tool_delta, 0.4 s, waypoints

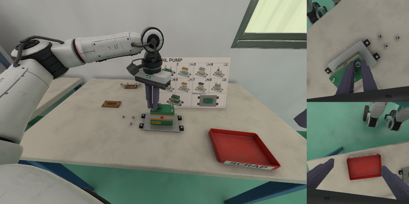R 370 157 112, -1 100 0, -92 -1 40, 128. L -4 300 350, 0 100 0, -85 0 53, 17. Base. Head 24 38. Camera 430, 0 62 78, 100 0 0

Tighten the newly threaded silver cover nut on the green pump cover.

R500500500501500500500 L500500496499500408504 B499500500 E496497
